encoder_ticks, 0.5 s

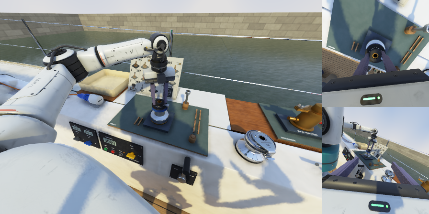R joints -33 30 69 129 -40 88 -64, 258 -301 275, 49 87 -7, 86 -46 21, 128. L joints 99 49 -89 88 -84 98 86, 507 292 160, 0 0 -100, 73 -68 0, 47. Torso joints 307. Base. Head 33 40. Camera 141 46 495, 64 41 -65, 54 -84 0
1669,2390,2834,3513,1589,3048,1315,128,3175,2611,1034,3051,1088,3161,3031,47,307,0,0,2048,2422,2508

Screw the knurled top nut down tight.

1669,2389,2833,3512,1588,3048,1314,128,3169,2606,1040,3048,1082,3168,2496,38,307,0,0,2048,2421,2508
